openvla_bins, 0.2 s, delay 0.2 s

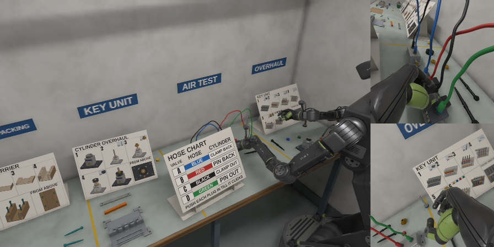R 616 -40 1629, -83 37 43, 21 -50 84, 12, tips 17 28 107, 17 66 108, 6 44 74, -10 40 66, -21 39 60. L 264 146 1610, -27 13 95, 93 -23 30, 0, tips 17 -36 124, 17 -56 126, 7 -45 63, -10 -43 56, -22 -42 50. Base. Camera 1055, -5 -85 -52

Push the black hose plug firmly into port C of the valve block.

128 128 128 128 128 128 32 128 128 128 128 128 128 128 128 128 128 128 128 128 128 128 129 130 128 128 128 128 0 128 128 128 128 128 128 128 128 128 128 128 128 128 128 128 128 128 128
